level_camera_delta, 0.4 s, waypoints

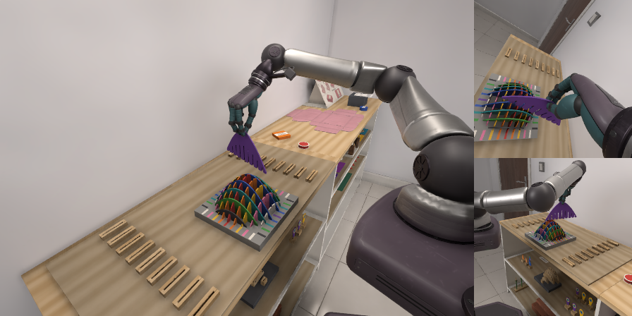R 7 267 666, -7 99 -8, -83 -10 -55, 0, tips 15 40 124, 23 53 125, 7 53 125, -10 42 56, -22 42 51. Base. Camera 524, -2 48 88, 100 5 0

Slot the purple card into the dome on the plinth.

R507497435498468500500t502515494i498492497m499494496r499499501l500500500 B500500500
